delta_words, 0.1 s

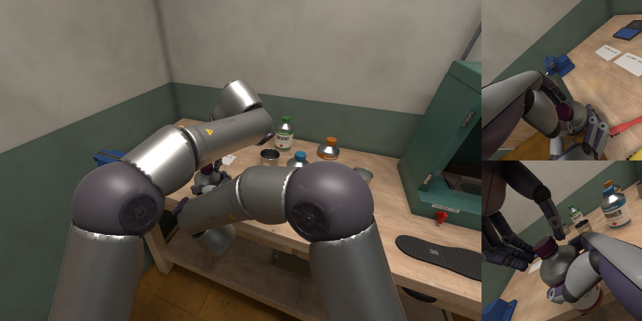R -112 456 513, -64 35 69, 74 0 68, 68, tips 17 8 137, 26 92 138, 5 93 138, -16 96 133. L -102 379 503, 0 100 1, 91 0 -42, 47, tips 17 -20 137, 25 -83 138, 5 -83 138, -15 -84 134. Camera 580, 0 59 81, 100 0 0

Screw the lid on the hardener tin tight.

R right 0 tipaway 0 close 15t502534495i500482498m500486498r499493500 L down 1 ccw 6 tipleft 1t500500500i500500500m500500500r500500500
